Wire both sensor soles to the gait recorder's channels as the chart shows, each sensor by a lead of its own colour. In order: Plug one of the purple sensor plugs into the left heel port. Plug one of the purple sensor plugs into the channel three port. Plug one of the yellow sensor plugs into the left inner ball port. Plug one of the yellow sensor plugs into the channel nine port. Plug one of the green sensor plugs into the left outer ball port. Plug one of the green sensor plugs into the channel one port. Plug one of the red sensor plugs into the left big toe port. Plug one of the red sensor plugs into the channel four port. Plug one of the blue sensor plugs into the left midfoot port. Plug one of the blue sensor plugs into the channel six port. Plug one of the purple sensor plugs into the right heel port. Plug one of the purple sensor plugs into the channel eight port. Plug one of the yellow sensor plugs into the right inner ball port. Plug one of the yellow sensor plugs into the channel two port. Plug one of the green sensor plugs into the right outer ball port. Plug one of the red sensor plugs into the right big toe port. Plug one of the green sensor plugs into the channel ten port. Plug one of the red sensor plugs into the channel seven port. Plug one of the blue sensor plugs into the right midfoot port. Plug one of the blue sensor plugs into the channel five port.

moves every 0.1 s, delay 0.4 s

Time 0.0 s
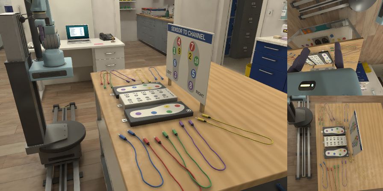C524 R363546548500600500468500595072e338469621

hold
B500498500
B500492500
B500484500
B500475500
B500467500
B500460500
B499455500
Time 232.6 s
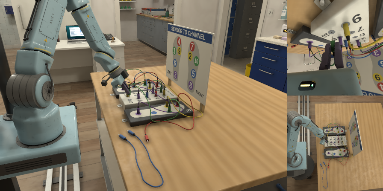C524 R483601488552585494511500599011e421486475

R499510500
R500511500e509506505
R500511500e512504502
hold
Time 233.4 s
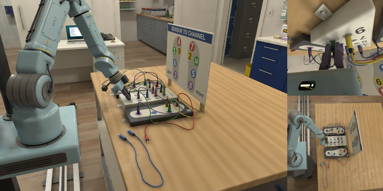C524 R483607488553584494511500599011e421491481

hold
hold
R500498500500500500513
hold
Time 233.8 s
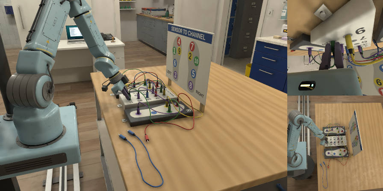C524 R483607488553585494511500599011e422491481

hold
hold
R499499500
R499491502
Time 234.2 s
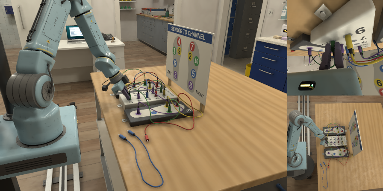C524 R483607488552585494511500599011e423490480

R499481504
R499470503500500499500
R500462501500499500500
R500457498500498501500
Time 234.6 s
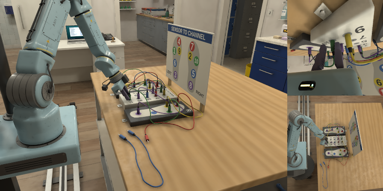C524 R483607489552585494511500599024e422490480

R501459495500495503500
R502469491500490506500
R504482485500486508500
R505491483499485509500
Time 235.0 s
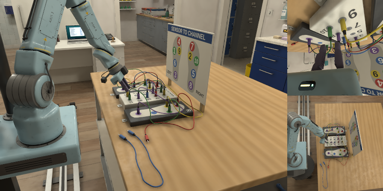C524 R482594490553585495511500599024e422481467

R504495482499485509500
R504497481499485509500
R504499481499486508500
R505500481498486508500
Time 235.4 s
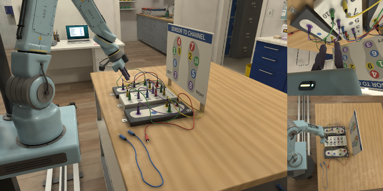C524 R483581485546589501498500600024e425472448

R504500480497485508500
R505500478497485509500
R505501477496484509500
R505501477495484509500
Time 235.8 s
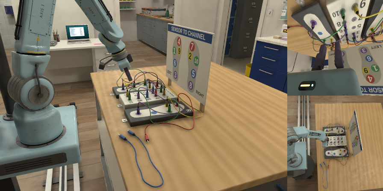C524 R485579477533594508477500597024e429470436

R505500476495483508500
R505500476495483508500
R505501476494483508500
R505501475493484508500
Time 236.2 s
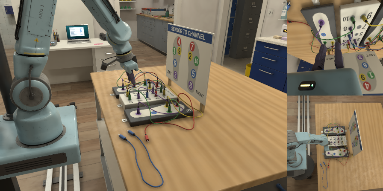C524 R487579468519598509456500590024e434470429

R505502476492484507500
R506504476492483506500
R506506476492483506500
R505508476492484506500
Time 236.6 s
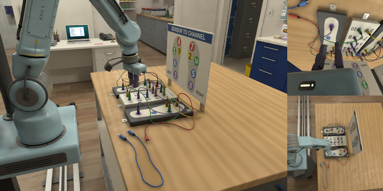C524 R489580458505600504435500576024e439470425

R506511477491484505500
R506513478491484504500
R505515481491484504500
R504517483491484503500
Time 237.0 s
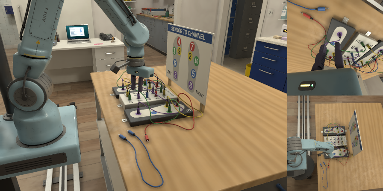C524 R491581447495600493418500557024e444472424

R504519484490484503500
R504520486490483502500
R504521488490484501500
R503521488490484501500
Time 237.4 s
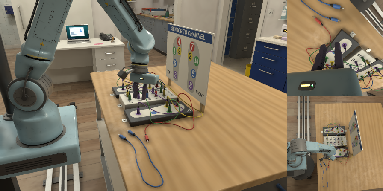C524 R494586438491597478407500536024e451475425

R504521488490484500500
R505520488490484500500
R504520489490484499500
R504518490492486499500
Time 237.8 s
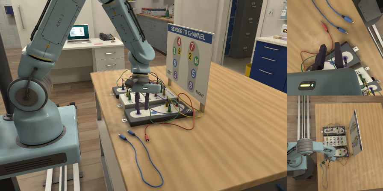C524 R495595431495593462401500512024e459480429

R502511494495491499500
hold
hold
hold
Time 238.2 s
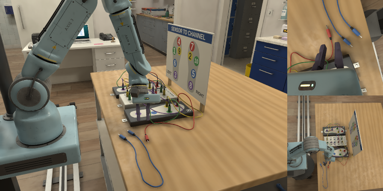C524 R497604426506586449401500488024e465486437

R502504496494500499500
R504509492488500497500
R506511492485501497500
R505510492484501497500
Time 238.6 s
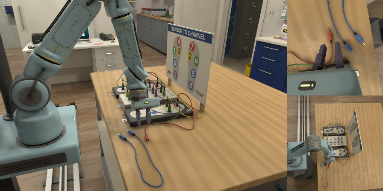C524 R498607425511583446402500480024e467488441

R504510492485500497500
R503511493486500497500
R502512494491500498500
R501512496496500499500
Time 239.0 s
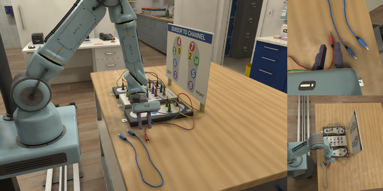C524 R499610422513574434402500481024e471494448

R500509497499500500500
R500507500
hold
R500503500500500500490
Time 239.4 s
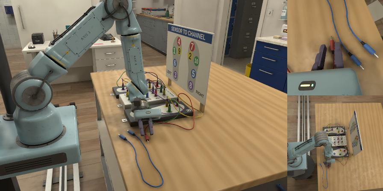C524 R501614419515560422402500481024e476505459

R500503500500500501490
R500503500501500501477
R500503500
hold
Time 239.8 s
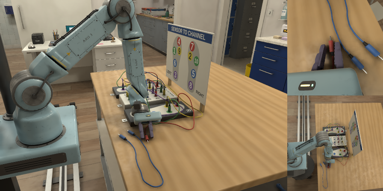C524 R501617418515558420402500482024e478508460

hold
hold
hold
hold
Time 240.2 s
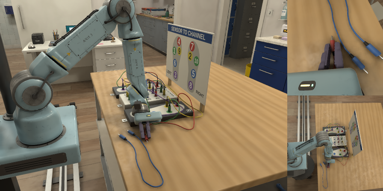C524 R501617418515558420402501482012e478508460

hold
R498493502504500501500
R498481504508500502500
R499468507512500502500
R498463511515501503500
R498460513517501503500
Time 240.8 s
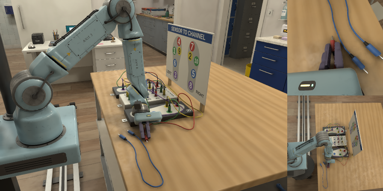C524 R501617418515558420402501482011e478508460

R498459515518501503500
R498459518518501504500
R497460521518500504500
R496464528519500504500
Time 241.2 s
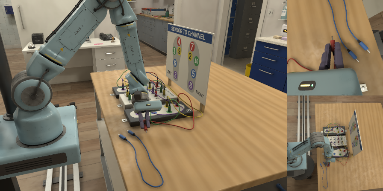C524 R501607421514569429402500481011e468492448

R495471535519501503500
R495481542519501504500
R493491546518501504500
R493497549519501503500
